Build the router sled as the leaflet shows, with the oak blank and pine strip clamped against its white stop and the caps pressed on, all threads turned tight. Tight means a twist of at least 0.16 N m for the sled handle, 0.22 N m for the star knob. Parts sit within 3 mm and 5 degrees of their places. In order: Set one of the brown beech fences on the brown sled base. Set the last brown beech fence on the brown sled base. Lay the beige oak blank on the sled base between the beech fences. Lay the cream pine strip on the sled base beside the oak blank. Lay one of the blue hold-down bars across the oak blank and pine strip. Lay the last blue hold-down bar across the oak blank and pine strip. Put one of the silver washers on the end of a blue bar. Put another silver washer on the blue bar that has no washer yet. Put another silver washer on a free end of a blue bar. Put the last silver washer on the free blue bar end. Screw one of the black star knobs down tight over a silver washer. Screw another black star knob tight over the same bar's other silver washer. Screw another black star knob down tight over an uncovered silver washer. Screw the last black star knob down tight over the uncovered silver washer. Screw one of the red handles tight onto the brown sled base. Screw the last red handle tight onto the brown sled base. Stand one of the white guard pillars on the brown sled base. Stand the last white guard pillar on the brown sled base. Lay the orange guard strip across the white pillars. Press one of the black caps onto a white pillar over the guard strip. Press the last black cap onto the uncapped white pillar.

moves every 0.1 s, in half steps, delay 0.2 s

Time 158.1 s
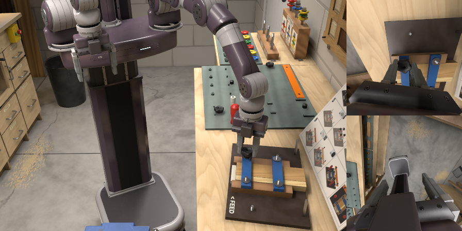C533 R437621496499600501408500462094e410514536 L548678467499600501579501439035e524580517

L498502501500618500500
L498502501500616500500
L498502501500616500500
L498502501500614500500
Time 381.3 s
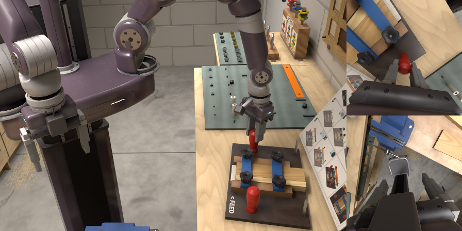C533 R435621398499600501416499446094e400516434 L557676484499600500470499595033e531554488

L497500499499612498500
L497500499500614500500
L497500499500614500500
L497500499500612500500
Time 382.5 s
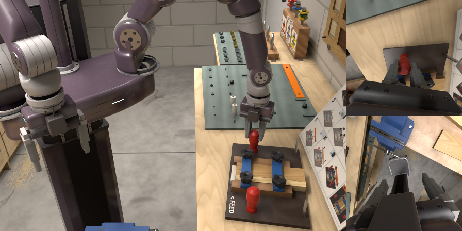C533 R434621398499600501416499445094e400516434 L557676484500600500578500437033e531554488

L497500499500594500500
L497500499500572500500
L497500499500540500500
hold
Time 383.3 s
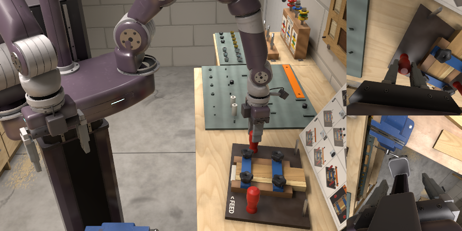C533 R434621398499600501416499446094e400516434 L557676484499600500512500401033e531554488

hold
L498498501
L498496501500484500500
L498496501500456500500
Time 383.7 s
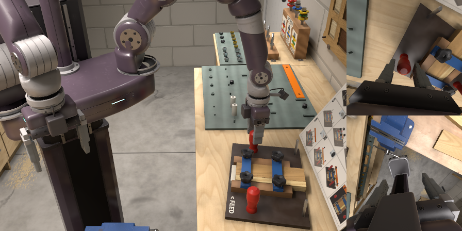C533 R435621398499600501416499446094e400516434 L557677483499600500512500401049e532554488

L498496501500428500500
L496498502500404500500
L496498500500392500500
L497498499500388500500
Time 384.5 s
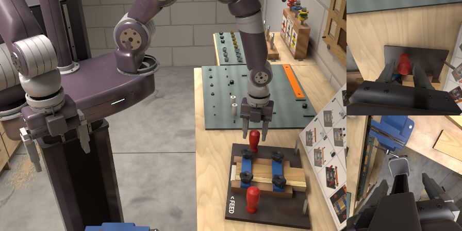C533 R435621398499600501416499446094e400516434 L557676484499600500599501490049e532554488

L497498499500388500500
L497498499500386500500
L497496499500388500500
L498496501500388500500
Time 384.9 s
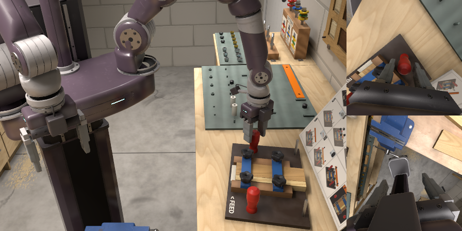C533 R435621398499600501416499446094e400516434 L557676483499600500572500569049e532554488

L498498501500388500500
L498498501500388500500
L497498499500388500500
L497498499499386498500
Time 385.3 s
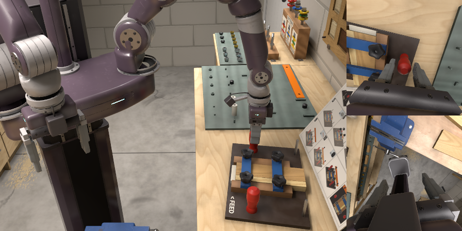C533 R435621398499600501416499446094e400516434 L557676484499600500496500600049e532554487

L496498500499386498500
L496498502500386500500
L498498501500388500500
L498498501500388500500
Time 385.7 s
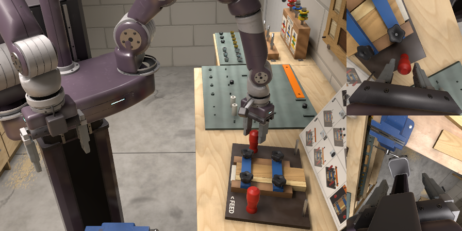C533 R435621398499600501416499446094e400516434 L557676484499600500421499562049e531554488

L497498499500388500500
L497498499499386498500
L497498499499386498500
L496498502500388500500
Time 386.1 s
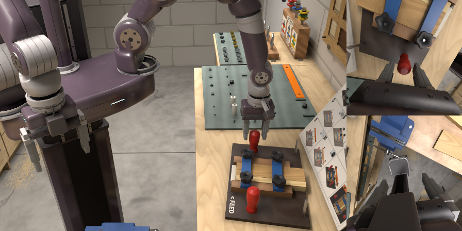C533 R435621398499600501416499446094e400516434 L557676483499600500402499481049e531554487

L498498501500398500500
L498498501500416500500
L497498499500444500500
L497498499500476500500
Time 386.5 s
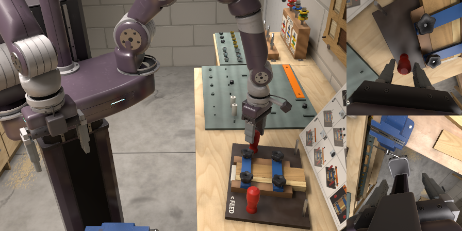C533 R435621398499600501416499445094e400516434 L557676484499600500442499418049e532554488

L497498499500494500460
L498496501500500500460
L498496501500502500460
L498496501499502498490
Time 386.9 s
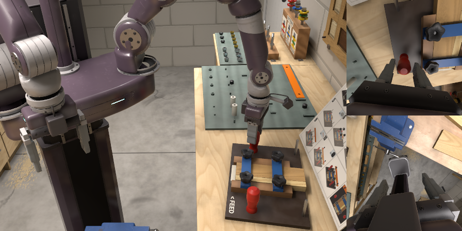C533 R435621398499600501416499445094e400516434 L557676483499600500452499412033e532554488

L498496501499500498490
L498496501500500500490
hold
hold
hold
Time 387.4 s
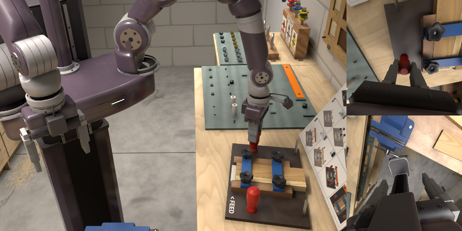C533 R435621398499600501416499446094e400516434 L557676483499600500451499413033e532554488

hold
L498498501500528500500
L498498501500560500500
L498500501499586498500
L498500501499604498500
L498500501500612500500
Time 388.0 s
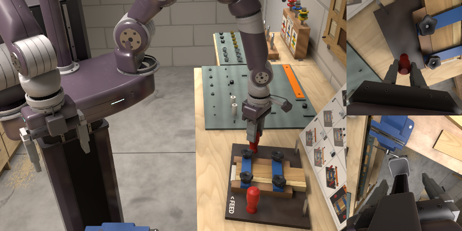C533 R434621398499600501416499446094e400516434 L557676483499600500421499438033e532554488

L498500501500612500500
L498500501499612498500
L498500501499612498500
L498500501500614500500
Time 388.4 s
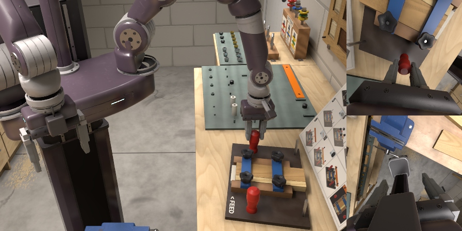C533 R434621398499600501416499445094e400516434 L557676483499600500402499518033e532554488

L498500501500614500500
L498500501499612498500
L498500501500614500500
L498500501500612500500
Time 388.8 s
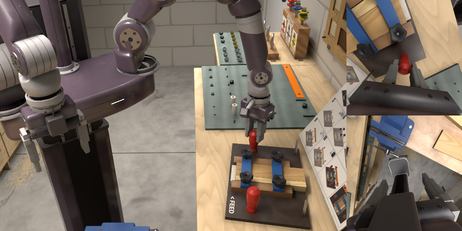C533 R434621398499600501416499445094e400516434 L557676483499600500450499586033e531554487

L498500501500614500500
L498500501500614500500
L498500501500612500500
L498500501500612500500
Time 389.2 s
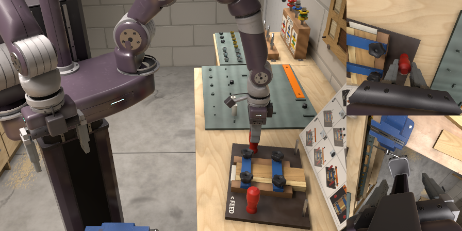C533 R434621398499600501416499445094e400516434 L557676484499600500533500594033e532554488

L498500501500614500500
L498500501500612500500
L498500501500612500500
L498500501500614500500
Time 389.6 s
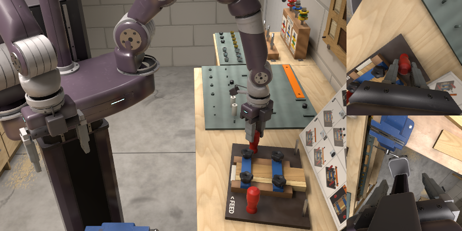C533 R434621398499600501416499446094e400516434 L557677484499600500593501538033e532554488

L498500501500614500500
L498500501500612500500
L498500501500612500500
L498500501500614500500
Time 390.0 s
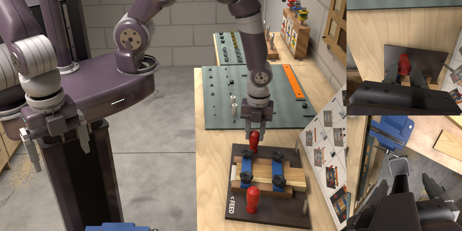C533 R434621398499600501416500446094e400516434 L557677484499600500589500455033e532554488

L498500501500610500500
L498500501500594500500
L498500501500572500500
L498500501500542500500
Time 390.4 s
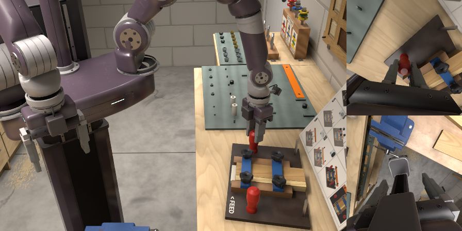C533 R434621398499600501416499446094e400516434 L557677483499600500530500405033e532554488

hold
hold
hold
L498500501500498500516
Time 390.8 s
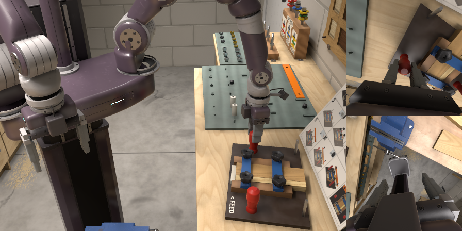C533 R434621398499600501416500446094e400516434 L557677483499600500512500401033e532554488

hold
hold
hold
L497496499502486499500
L497496499502460499500
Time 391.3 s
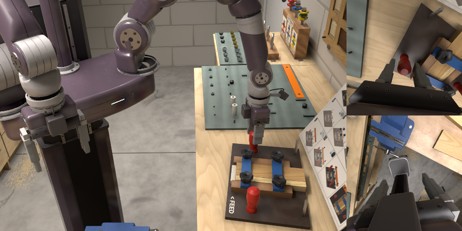C533 R435621398499600501416499445094e400516434 L557677484499600500512500401049e532555488

L497496499500432500500
L496496502500410500500
L498498501499398498500
L497498499499394498500
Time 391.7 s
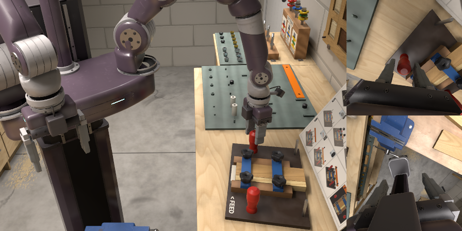C533 R435621398499600501416499445094e400516434 L557677483499600500548501412049e532554488

L497498499500394500500
L498498501500394500500
L498498501500394500500
L496498500500392500500
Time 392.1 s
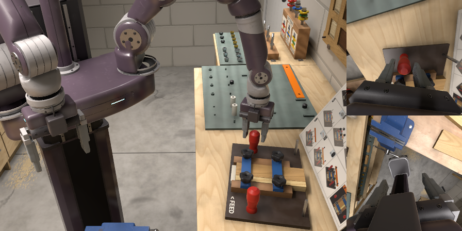C533 R435621398499600501416499446094e400516434 L557677483499600500596501473049e531554488

L497498499500394500500
L498498501500394500500
L498498501500402500500
L498498501500422500500
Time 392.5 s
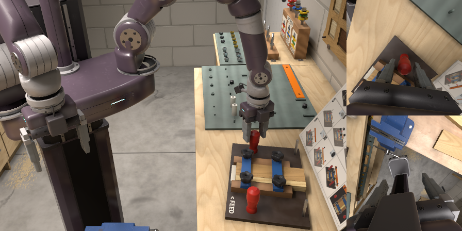C533 R435621398499600501416499446094e400516434 L557677483499600500586500552049e531554487

L497498499500448500500
L497498499500476500500
L497496499499494498460
L498496501499500498460
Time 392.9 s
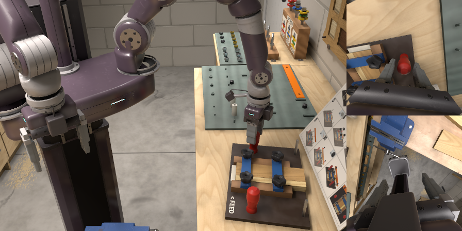C533 R435621398499600501416499446094e400516434 L557677483499600500549500587049e531554487

L496498502500502500460
L496498502500500500490
L496498502500500500490
L496498502500500500490
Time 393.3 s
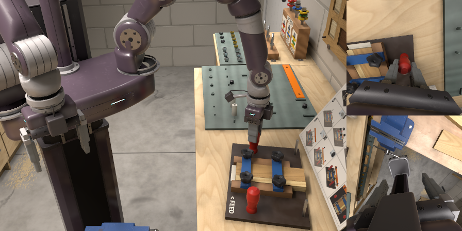C533 R435621398499600501416499446094e400516434 L557676483500600500548500587033e531554488

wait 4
L496502502500524500500
L496504502500550500500
L496504502500572500500
L496504502500588500500
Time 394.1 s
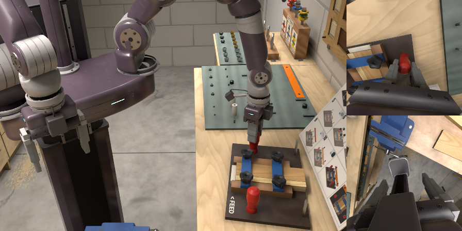C533 R434621398499600501416500446094e400516434 L557676483500600500563500577033e531554488

L496504502500594500500
L496504502500594500500
L496504502500596500500
L498504501500594500500
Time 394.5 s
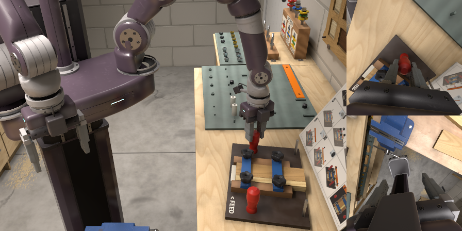C533 R434621398499600501416500446094e400516434 L557677483500600500598501521033e531554488

L498504501500596500500
Re500502500 L498504501502594499500e508502498
L498504501502580499500
L498504501500562500500
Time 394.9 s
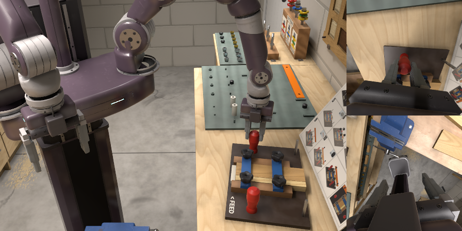C533 R434621398499600501416500445094e400516434 L557677483499600500588500453033e532554488

L498504501500536500500
hold
L498504501502510499500
hold
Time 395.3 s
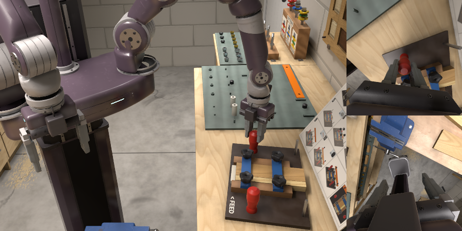C533 R434621398499600501416500445094e400516434 L557677483499600499573500432033e532554488

hold
L498504501500506500517
hold
hold
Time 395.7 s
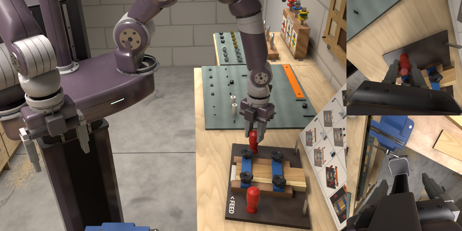C533 R434621398499600501416500446094e400516434 L557677483499600500572501431034e532554487

hold
hold
hold
L496490500
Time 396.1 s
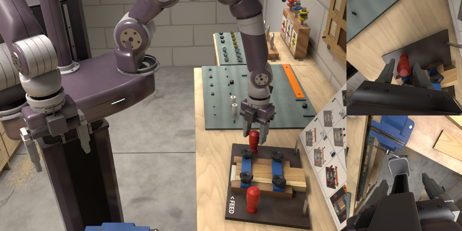C533 R435621398499600501416499446094e400516434 L557677484499600500571501429050e532555487

L497480499
L498466501
L497454504
L493450517500498500500
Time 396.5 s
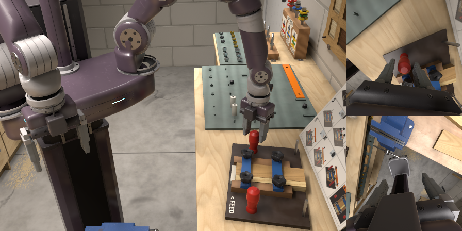C533 R435621398499600501416499446094e400516434 L557673483499600500570500429050e531551488

L493454533500496500490
L492466557500494500500
L488480577500492500500
L486494592500490500500
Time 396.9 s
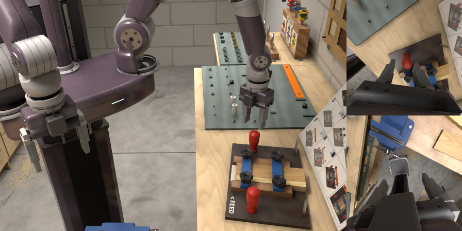C533 R434621398499600501416500445094e400516434 L556664491500600500572500431040e527543493

L486504599502488499500
L483512603502488499500
L483516603503490501500
L485518602503488501500
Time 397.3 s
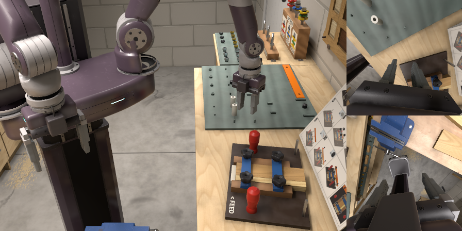C533 R435621398499600501416500446094e400516434 L554665511500600499578499437040e525543507

L486520599502488499500
L486520590502490499500
L488518577503492501500
L490514556503494501500
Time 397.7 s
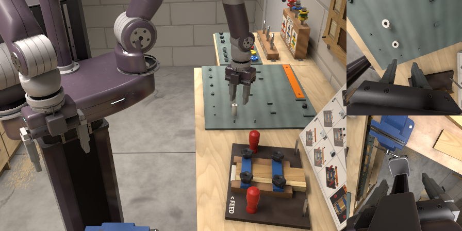C533 R435621399499600501416500445094e400516434 L551669532500600499583499444040e524548521

L493508533
L495504516502498499500
hold
hold
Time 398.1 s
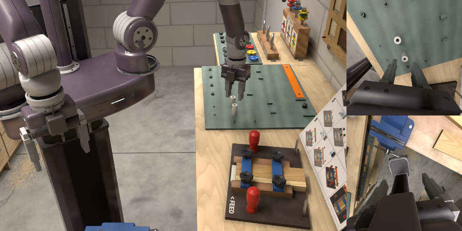C533 R434620399499600501416499446094e400516434 L550671541500600500584500446040e524550527

hold
hold
hold
L501498497
hold
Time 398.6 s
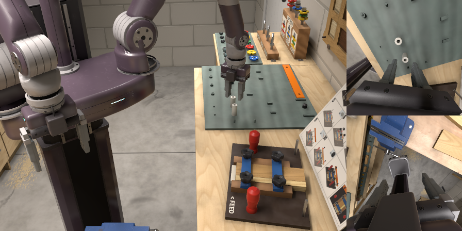C533 R434621399499600501416499445094e400516434 L549672541500600500584500446040e524550527

hold
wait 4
L500508500
L500522500
L500536500499500503500
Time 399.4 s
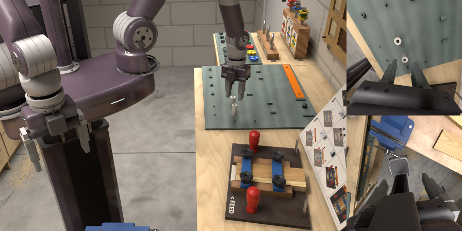C533 R434621399499600501416499446094e400516434 L550672541500600500584500446040e524551527

L500546500
L499544498
L499536498
L499522498
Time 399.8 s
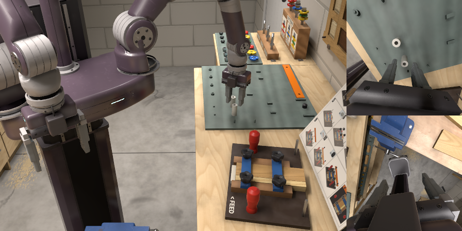C533 R435621399499600501416499445094e400516434 L550681541498600499584501446040e528559529

L499510498
hold
hold
L498498501500500500460
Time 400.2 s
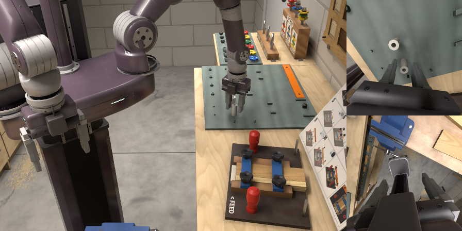C533 R434621399499600501416499446094e400516434 L550685540499600500584501446040e529562529

hold
hold
hold
hold
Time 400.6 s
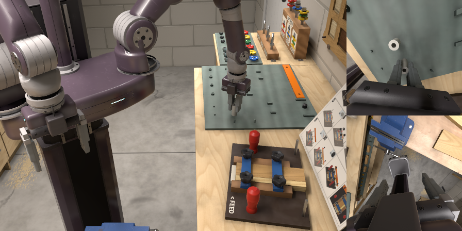C533 R434621399499600501416499446094e400516434 L550685541499600499584501446018e529562529

hold
L497490499
L499480498
L499464494
L499450487
L503448469
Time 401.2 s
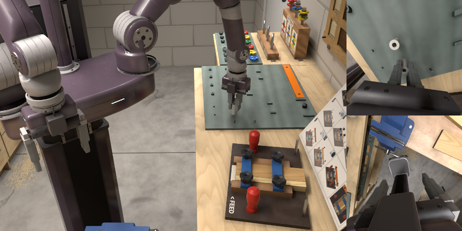C533 R434621399499600501416499446094e400516434 L550683540499600500584501446018e527559528

L510450447
L516456425500498500500
L518462408
L518464399497498499500
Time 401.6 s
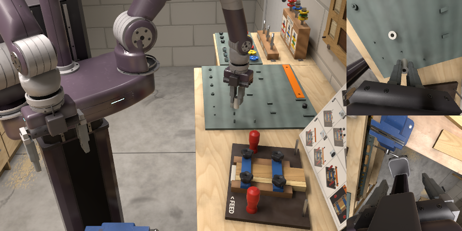C533 R434621399499600500416499446094e400516434 L552672532499600500585501447018e526549519

L518464396497496499500
L520466395
L520466395
L520472395498498501500
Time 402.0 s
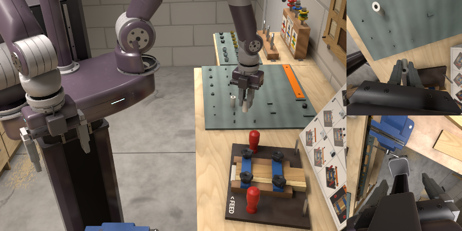C533 R434621398499600500416499446094e400516434 L556664511499600501586501449018e526543504

L520478395
L521486393497496499500
L519494394
L520500391
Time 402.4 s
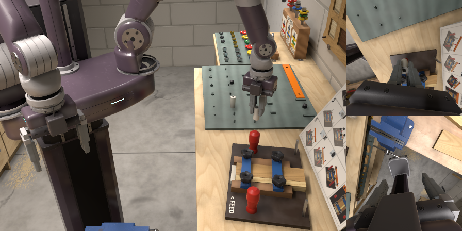C533 R435621398499600500416499445094e400516434 L561659488499600501586501450018e526541490

L521502393497498499500
L521506393497496499500
L518508392
L518506392497498499500
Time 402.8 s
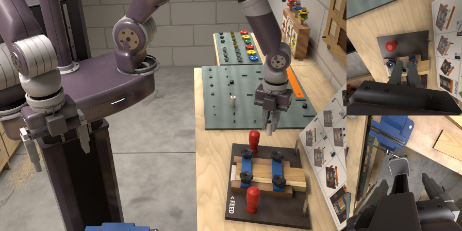C533 R435621398499600501416499445094e400516434 L566659465499600501587501451018e527546476

L519506394497498499500
L519508394500496500500
L519508394
L520508395497498499500
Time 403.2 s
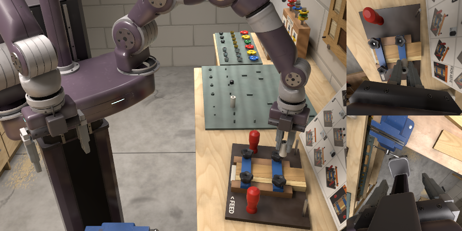C533 R435621398499600501416499445094e400516434 L571661442499600501588501453018e529554463

L520510400
L516514416497498499500
L511518437
L505518463
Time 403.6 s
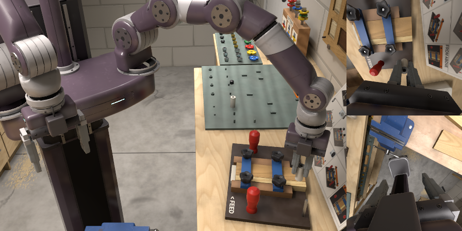C533 R435621398499600501416499445094e400516434 L575663420499600501589502454018e530568452

L500514484
L500506496499498498500
hold
hold
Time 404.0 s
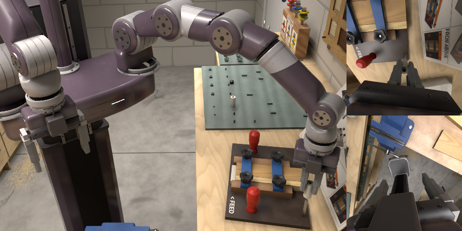C533 R435621398499600501416499445094e400516434 L577667413499600500589501455018e530574450

hold
hold
hold
L496498502
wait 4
